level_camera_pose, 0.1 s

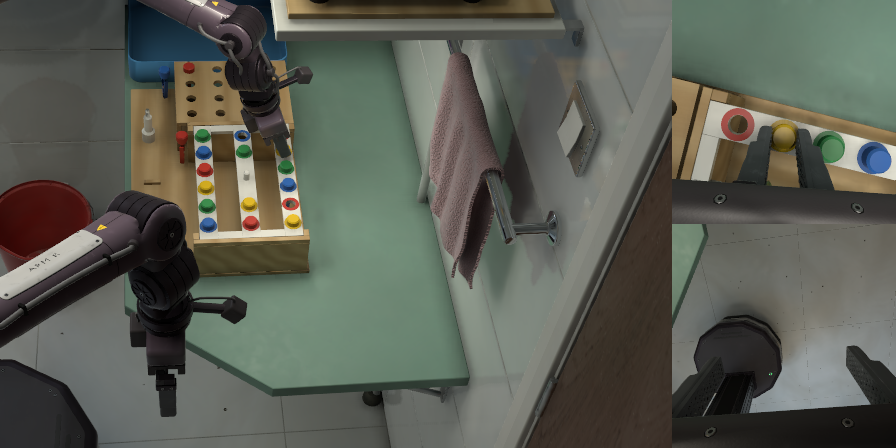R -106 1254 799, 0 100 0, 10 0 -100, 110. L 38 1462 1437, 33 94 10, 28 0 -96, 21. Base. Camera 2317, 7 76 65, 100 -9 0
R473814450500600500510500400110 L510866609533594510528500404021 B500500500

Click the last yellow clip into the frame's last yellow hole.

R473813450500600500510500400110 L509865609533594510528500404000
